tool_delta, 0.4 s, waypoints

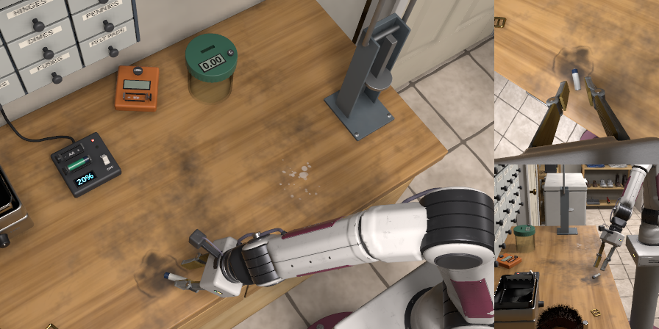R -28 1263 369, -51 85 15, 27 0 96, 32. Camera 1319, 7 89 44, 100 -8 0

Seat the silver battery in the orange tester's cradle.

R496498534501500500500
